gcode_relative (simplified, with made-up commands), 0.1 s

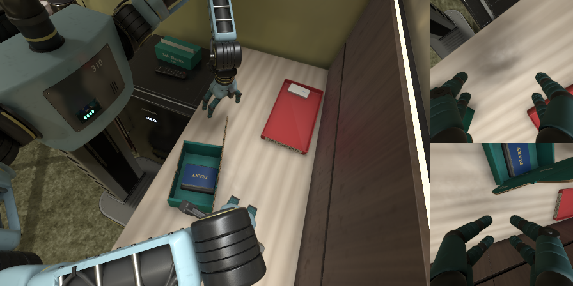R 565 -133 1079, 2 31 -95, 5 95 31, 25, tips 19 -21 131, 19 21 131, -19 21 131, -19 -21 131. L 372 258 976, -6 14 -99, 54 84 8, 103, tips 19 60 131, 19 -59 131, -19 -60 132, -19 60 131. Base. Camera 550 -237 1534, -19 50 -84, 91 42 4

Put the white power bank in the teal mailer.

T1 G91 G1 X0.0 Y0.0 Z0.0 A0.0 B0.0 C0.0 S25.3
T2 G91 G1 X9.8 Y20.8 Z-0.1 A2.3 B1.7 C-4.5 S103.2
